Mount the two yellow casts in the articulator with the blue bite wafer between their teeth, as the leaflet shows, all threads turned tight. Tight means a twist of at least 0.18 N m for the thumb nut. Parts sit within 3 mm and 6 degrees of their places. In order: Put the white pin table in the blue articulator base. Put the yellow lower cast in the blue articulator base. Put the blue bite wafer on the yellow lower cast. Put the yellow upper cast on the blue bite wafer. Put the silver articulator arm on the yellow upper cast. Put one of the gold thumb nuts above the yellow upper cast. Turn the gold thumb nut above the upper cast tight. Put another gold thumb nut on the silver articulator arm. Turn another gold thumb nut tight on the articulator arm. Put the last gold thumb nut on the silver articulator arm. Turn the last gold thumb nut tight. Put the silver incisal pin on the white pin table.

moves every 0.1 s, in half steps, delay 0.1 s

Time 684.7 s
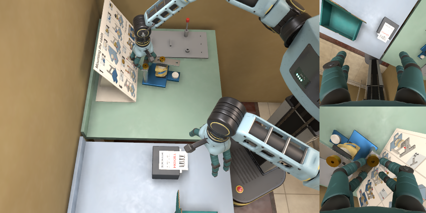C561 R486749441500600500412500453024t519480631i519521631m481520631r481481631e547647447 L539688317500600500456500590111t519566631i519434631m481434631r481566631e607643284

R508498500500524500500t500499500i500501500m500496500r500504500
R506496500500522500500i500501500m500496500
Rt500502499i500494498m500497499r500503499
Rt500508498i500487496m500492497r500509497
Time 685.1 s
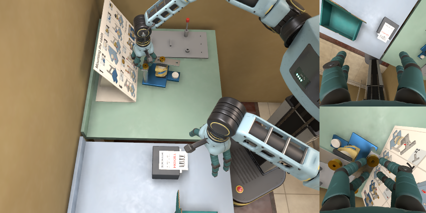C561 R486748441500600500407500464025t519480631i519521631m481516631r481485631e547646447 L539688317500600500456500590111t519566631i519434631m481434631r481566631e607643284

R504498499500502500500t500512497i500482494m500487495r500514494
Ri500483494m500488495
Rt500511497i500482494r500509496
hold
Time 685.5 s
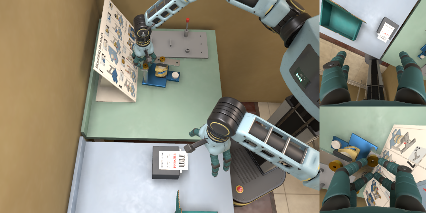C561 R486748441500600500406500466019t519482631i519518631m481507627r481495627e547646447 L539688317500600500456500590111t519566631i519434631m481434631r481566631e607643284

Rm500495498
Ri500482493
Rt500508497i500486495m500496498r500504498
R504498499502498501500t500503499i500495498m500499499r500501499
R502498499502494501500t500499500i500501500m500501500r500499500
R502498499500488500500t500497500i500503500m500503500r500497500
R501498498500484500500t500495500i500505500m500505500r500495500
R501498498500482500500t500493500i500506500m500511502r500488502
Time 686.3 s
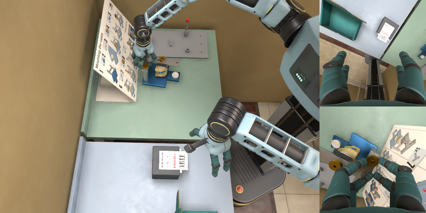C561 R486748441500600500408500462024t519480631i519521631m481509627r481493627e547646447 L539688317500600500456500590111t519566631i519434631m481434631r481566631e607644284

R501498498500482500500t500497500i500504500m500512503r500487503
Ri500501500m500510503r500488503
Rm500507502r500492502
hold
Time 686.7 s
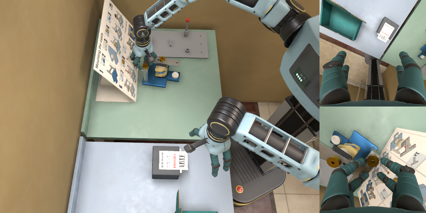C561 R486749441500600500412500453033t519476631i519525631m481520630r481480630e547647447 L538688317500600500456500590111t519566631i519434631m481434631r481566631e607643284

Ri500499500r500497501
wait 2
R504498499500502500500t500504500i500494499m500496500r500504500
R504498499500506500500r500505500
R506498500500516500500t500504500i500494500m500496500
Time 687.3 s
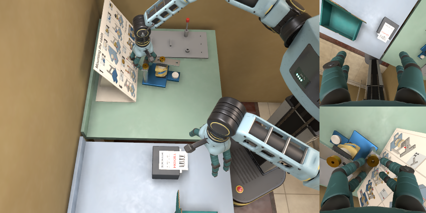C561 R486749441500600500411500454028t519478631i519522631m481522631r481478631e547647447 L539688317500600500456500590111t519566631i519434631m481434631r481566631e607643284

R508496500502524501500t500504500i500498500m500496500r500505500
R508496500501522502500t500504500i500501500m500496500r500505500
Rt500499500m500496500
R504498501500506500500t500502499i500492498m500496499r500504499
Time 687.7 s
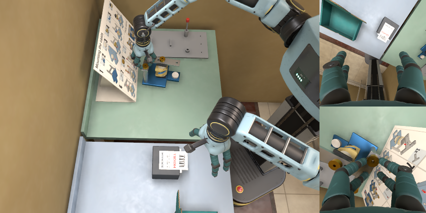C561 R486748441500600500407500464023t519482631i519521631m481517631r481484631e547646446 L539688317500600500456500590111t519566631i519434631m481434631r481566631e607643284

Rt500506498i500486496m500491497r500509496
R502498499t500512496i500480493m500486494r500515493
hold
Rr500508497
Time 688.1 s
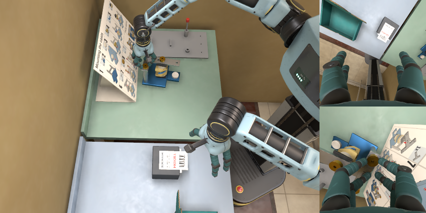C561 R486749441500600500406500466020t519482631i519518631m481508628r481494627e547646446 L538688317500600500456500590111t519566631i519434631m481434631r481566631e607643284

Rm500495498
hold
Rt500508498i500487496m500496499r500504499
R504498499500498500500t500503499i500495499m500499499r500501499
R502498499500494500500t500499500i500501500m500501500r500499500
R502498499499488502500t500497500i500503500m500503500r500497500
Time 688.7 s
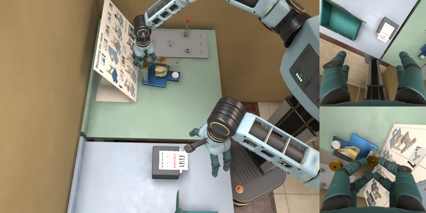C561 R486748441500600500406500466020t519482631i519519631m481507628r481494627e547646446 L538688317500600500456500590111t519566631i519434631m481434631r481566631e607643284

R501498498499482502500t500495500i500505500m500505500r500495500
R501498498500480500500t500494500i500505500m500511502r500488502
R501498498500482500500t500497500m500512503r500487503
Ri500501500m500510503r500488503
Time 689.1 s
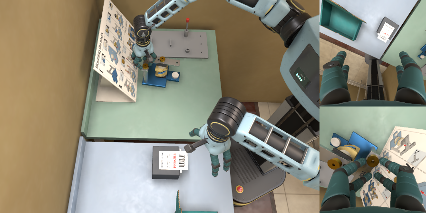C561 R486749441500600500410500456031t519476631i519524631m481514629r481487628e547647447 L539688317500600500456500590111t519566631i519434631m481434631r481566631e607644284

Rm500507502r500492502
hold
Rr500497501
hold
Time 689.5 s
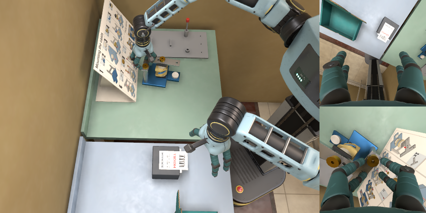C561 R486749441500600500412500453032t519476631i519524631m481523631r481477631e547647447 L539688317500600500456500590111t519566631i519434631m481434631r481566631e607643284

Rm500501500
hold
Rt500505500i500494500m500495500r500505500
R504496499500502500500t500509500m500495500
R504496499500506500500t500504500i500494500r500505500
R506496500500516500500t500502500i500497500m500495500r500505500
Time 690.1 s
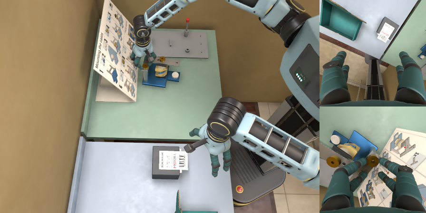C561 R486748441500600500411500454023t519481631i519521632m481519631r481481631e547647447 L539688317500600500456500590111t519566631i519434631m481434631r481566631e607643284

R508498500500524500500i500497499m500499500r500502500
R508498502500522500500t500506498i500491497m500493498r500507498
Rt500510496i500485494m500488495r500512495
R504496499500506500500t500512496i500482493m500486494r500514494
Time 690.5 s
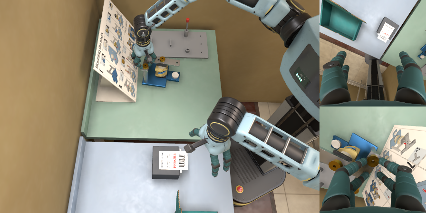C561 R486749441500600500406500465021t519482631i519520631m481515630r481485631e547646446 L538688317500600500456500590111t519566631i519434631m481434631r481566631e607643284

hold
hold
Rm500496499
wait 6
R502494499500498500500t500505498i500491497m500498499r500502499
R502494499500496500500t500501500i500501500m500500499r500501500
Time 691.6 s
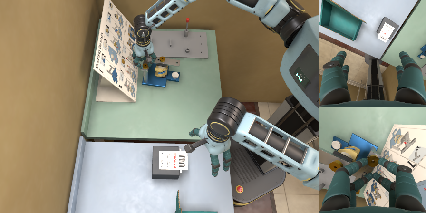C561 R486749441500600500406500466020t519483630i519519631m481506627r481494627e547646446 L538688317500600500456500590111t519566631i519434631m481434631r481566631e608643284

R501496498500490500500t500498500i500502500m500502500r500498500
R501496498500484500500t500496500i500504500m500504500r500496500
R501496498500480500500t500494500i500505500m500510502r500490502
R502498499500482500500t500494500i500503500m500512503r500488503
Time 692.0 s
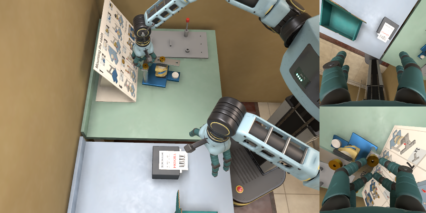C561 R486748441500600500408500460026t519479631i519522631m481509627r481491627e547646446 L539688317500600500456500590111t519566631i519434631m481434631r481566631e608643284

R502498499500488500500t500498500m500512503r500488503
hold
Rm500505501r500494501
Rm500503501r500497501
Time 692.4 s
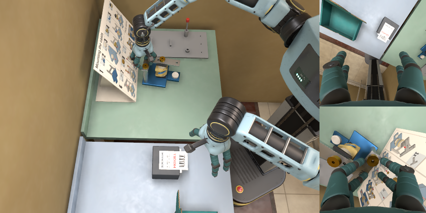C561 R485748441500600500411500454032t519476631i519524631m481520630r481480630e547647447 L538688317500600500456500590111t519566631i519434631m481434631r481566631e607644284

Rr500498501
hold
Rm500501500
Rm500501500
hold
R504498499
R504500499
Re499508504
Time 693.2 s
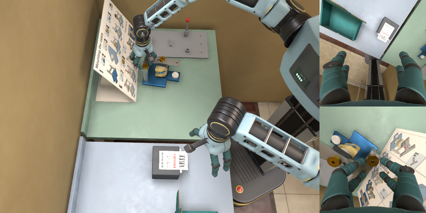C561 R486748441500600500411500453031t519476631i519524631m481524631r481476631e547647447 L539688317500600500456500590111t519566631i519434631m481434631r481566631e607643284

hold
hold
hold
hold
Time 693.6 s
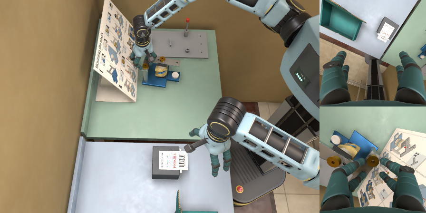C561 R486748441500600500412500453031t519476631i519524631m481524631r481476631e547647447 L539688317500600500456500590111t519566631i519434631m481434631r481566631e607643284

R504496499499502502500t500504500i500495500m500495500r500505500
R504496501501506502500
R506498502502516501500t500504500i500495500r500505500
R508498500500524500500t500504500i500495500m500495500r500505500
R506498500500520500500t500504500i500499500m500495500r500505500
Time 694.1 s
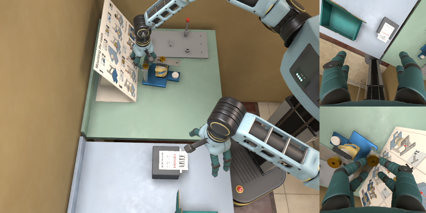C561 R486748441500600500408500460023t519480631i519520632m481519631r481482631e547646447 L539688317500600500456500590111t519566631i519434631m481434631r481566631e607643284

Rt500502500
R504498499t500503499i500492497m500496498r500505498
Rt500507497i500486495m500491496r500510496
Rt500510496i500481493m500487494r500514494
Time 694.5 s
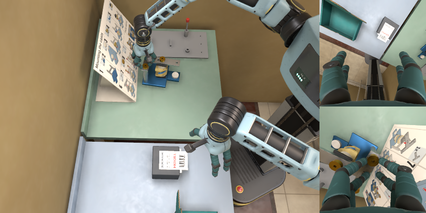C561 R486748442500600500406500465021t519482631i519519631m481513629r481488630e547646447 L539688317500600500456500590111t519566631i519434631m481434631r481566631e607643284

Rr500511495
Rt500510496i500482493m500492497r500508496
Rt500508498i500486496m500496499r500504499
R504496499500498500500t500503500i500495499m500499500r500501500
R502496499500496500500t500499500i500501500m500502500r500499500
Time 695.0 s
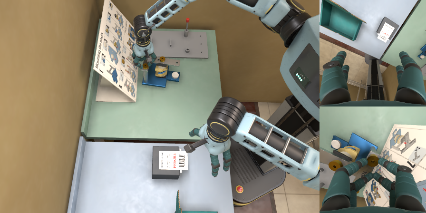C561 R486748442500600500406500465020t519482631i519519631m481507627r481494628e547646447 L538688317500600500456500590111t519566631i519434631m481434631r481566631e608643284

R502498499500488500500t500497500i500503500m500504500r500497500
R501498498500482500500t500495499i500505499m500505500r500495500
R501498498500480500500t500494500i500505499m500510502r500488502
R501498498500482500500t500497501i500503500m500511503r500487503
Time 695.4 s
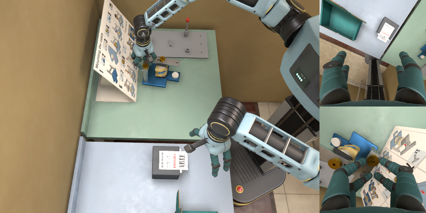C561 R486748441500600500409500458027t519478630i519522631m481511628r481491628e547646447 L539688317500600500456500590111t519566631i519434631m481434631r481566631e608643284

R502498499500488500500t500499501i500501500m500510503r500488503
Rm500507502
Ri500499500m500505501
Rr500497501
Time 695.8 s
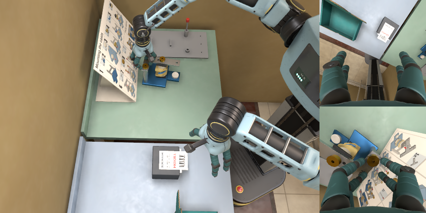C561 R486748441500600500412500452031t519476631i519524631m481523631r481477631e547647447 L539688317500600500456500590111t519566631i519434631m481434631r481566631e607643284

Rr500498500
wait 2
R502498499500502500500t500506500i500495500m500496500r500505500
R504498499499506502500r500505500
R506498500499516502500t500506500m500496500
R508496500500524500500t500501499i500498500m500496500r500505500
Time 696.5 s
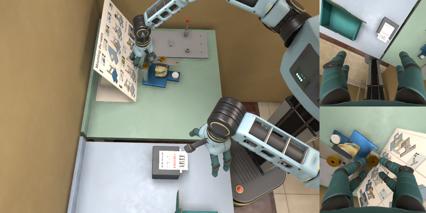C561 R485749441500600500412500453024t519480631i519521631m481521631r481479631e547647447 L539688317500600500456500590111t519566631i519434631m481434631r481566631e607643284

R506496500500522500500i500501500m500496500r500505500
R504498499500514500500m500496500
R504498499t500502499i500497499m500499499r500501499
Rt500506498i500490497m500494497r500506497
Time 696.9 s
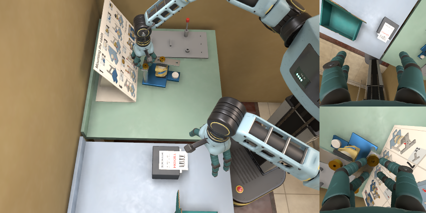C561 R486748442500600500407500464024t519481631i519521631m481517631r481484631e547646447 L539688317500600500456500590111t519566631i519434631m481434631r481566631e607643284

Rt500510497i500484495m500488495r500512495
Rt500511497i500483494m500487495r500513495
hold
hold
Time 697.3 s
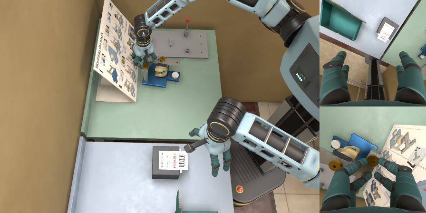C561 R486749442500600500406500465020t519483630i519519631m481507627r481494627e547646447 L538688317500600500456500590111t519566631i519434631m481434631r481566631e607643284

Rm500496499
Rt500508498i500488496m500497499r500503499
Rt500503499i500496499m500499500r500501500
R502496499500496500500t500499500i500501500m500501500r500499500
R501498498500490500500t500497500i500503500m500503500r500497500
R501498498500482500500t500495500i500505500m500505500r500495500
R501498498500480500500
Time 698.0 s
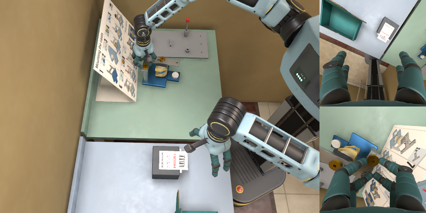C561 R486748442500600500407500463023t519481631i519521631m481508627r481493627e547646447 L539688317500600500456500590111t519566631i519434631m481434631r481566631e607643284

R501498496500480500500i500501500m500506501r500494501
Rm500508502r500491502
Ri500499500m500509503r500490503
Rm500508503r500491503
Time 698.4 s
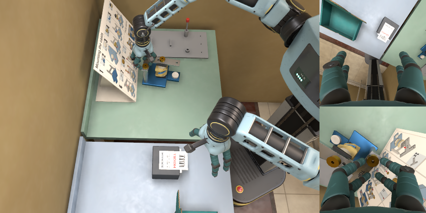C561 R485749441500600500412500452030t519477631i519524631m481514628r481487628e547647447 L538688317500600500456500590111t519566631i519434631m481434631r481566631e607643284

Rt500499500m500506502r500494502
Ri500501500m500504501r500496501
hold
hold
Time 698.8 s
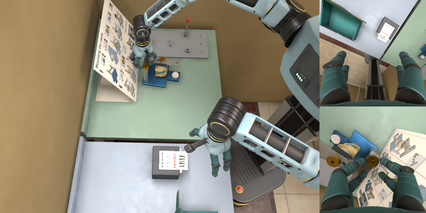C561 R485749441500600500412500452031t519476631i519524631m481523631r481477631e547647447 L539688317500600500456500590111t519566631i519434631m481434631r481566631e607643284

R504496501502502501500t500505500i500495500m500496500r500504500
R504496501502506501500t500509500i500495500
R506496500499516502500t500504500i500495500
R508498500499524502500t500504500i500498500m500496500r500504500
R506498500500522500500t500499500i500500499m500496500r500504500
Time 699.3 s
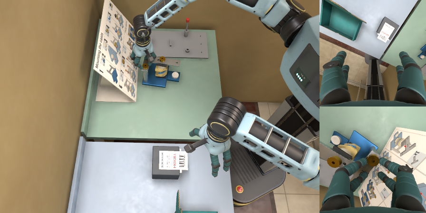C561 R486748441500600500409500459023t519481631i519521631m481519631r481481631e547646447 L539688317500600500456500590111t519566631i519434631m481434631r481566631e607643284

R506498500500514500500
R504498499500508500500t500503499i500494498m500497499r500503499
Rt500508498i500488497m500492497r500508497
Rt500512496i500482494m500487494r500514494
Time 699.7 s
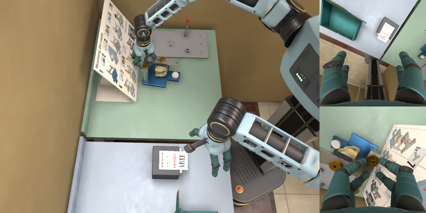C561 R486748442500600500406500466021t519482631i519519630m481514630r481486630e547646447 L538688317500600500456500590111t519566631i519434631m481434631r481566631e607643284

Rm500488495
Rt500512496i500483494r500509496
Rt500511496r500505498
hold
Rt500508497i500487496m500497499r500503499
R502496499500498500500t500503499i500495499m500499500r500501500
R502496499500494500500t500499500i500501500m500501500r500499500
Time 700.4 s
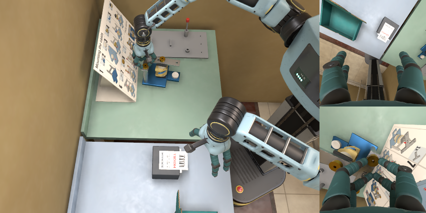C561 R486748442500600500406500465020t519482631i519519631m481507627r481494627e547646447 L539688317500600500456500590111t519566631i519434631m481434631r481566631e607643284

R501498498500488500500t500497500i500503500m500503500r500497500
R501498498500482500500t500495500i500505500m500505500r500495500
R501498498500480500500t500494500i500506500m500511502r500489502
R502498499500482500500t500496500i500503500m500512503r500487503
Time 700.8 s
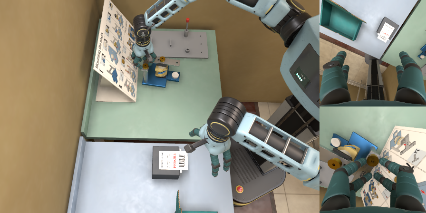C561 R486748441500600500409500459027t519478631i519522631m481510627r481490627e547646447 L539688317500600500456500590111t519566631i519434631m481434631r481566631e607643284

Rt500499500i500501500m500511503r500489503
Ri500499500r500492502
Rm500504501
R502496499m500503501r500497501
